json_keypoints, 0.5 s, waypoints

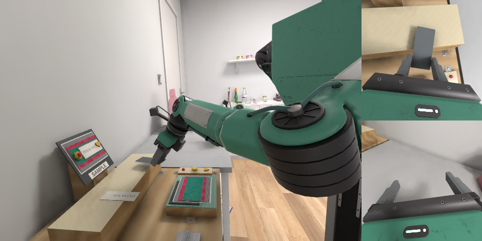R 288 -540 105, 94 -17 -28, -5 -92 38, 110. L 595 -130 103, 46 -35 -81, -61 -79 0, 46. Base. Camera 631 518 354, -18 -97 -19, -98 20 -7
{"right": {"points": [175.1, -519.8, 139.2, 291.5, -479.9, 80.3, 285.2, -599.8, 130.0]}, "left": {"points": [539.4, -87.7, 200.6, 574.5, -155.9, 102.6, 614.7, -104.1, 102.9]}, "base": [0.0, 0.0, 0.000]}

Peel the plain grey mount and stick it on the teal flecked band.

{"right": {"points": [175.1, -519.8, 139.1, 291.6, -479.9, 80.2, 285.2, -599.8, 130.1]}, "left": {"points": [535.1, -38.7, 201.2, 544.3, -112.5, 102.0, 598.0, -80.1, 102.6]}, "base": [0.0, 0.1, 0.000]}
